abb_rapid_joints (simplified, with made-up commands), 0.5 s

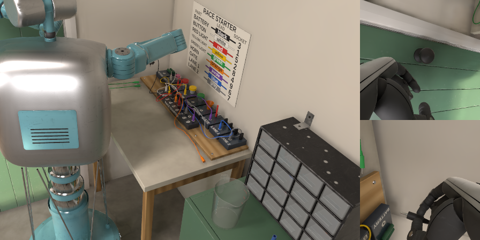R joints 102 52 -123 94 19 -54 43, 623 -413 150, 31 -71 -64, 92 39 2, 1, tips 18 35 107, 19 56 108, 7 45 62. L joints 118 16 -95 129 75 -113 91, 382 102 296, 4 50 -87, -99 10 1, 12, tips 18 -28 107, 17 -66 108, 7 -44 74. Torso joints 317. Base. Camera -1100 -215 994, 80 -18 -58, -16 -98 9
T_ROB_R: MoveAbsJ [102.0,51.8,-123.1,94.2,19.1,-54.5,43.4], v10, fine, tool0;
T_ROB_R: g_MoveTo 0.8;
T_ROB_R: Set_thumb [18.3,34.9,106.5];
T_ROB_R: Set_index [19.2,55.8,108.3];
T_ROB_R: Set_middle [6.6,45.4,62.5];
T_ROB_L: MoveAbsJ [117.6,16.0,-94.6,128.8,75.4,-112.9,90.7], v10, fine, tool0;
T_ROB_L: g_MoveTo 12.0;
T_ROB_L: Set_thumb [17.7,-27.9,106.7];
T_ROB_L: Set_index [17.3,-66.2,107.6];
T_ROB_L: Set_middle [6.6,-43.6,74.4];
Set_torso [316.8];
Set_base [0.0,0.0,0.0];

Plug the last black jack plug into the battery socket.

T_ROB_R: MoveAbsJ [88.1,44.0,-120.6,61.2,4.4,-33.2,48.7], v300, fine, tool0;
T_ROB_R: g_MoveTo 0.3;
T_ROB_R: Set_thumb [19.5,44.2,102.0];
T_ROB_R: Set_index [20.6,46.0,102.6];
T_ROB_R: Set_middle [6.6,44.6,63.0];
T_ROB_L: g_MoveTo 12.5;
T_ROB_L: Set_thumb [17.5,-27.6,106.8];
T_ROB_L: Set_index [17.1,-66.0,107.6];
T_ROB_L: Set_middle [6.2,-43.7,74.8];
Set_base [-0.1,0.2,0.0];
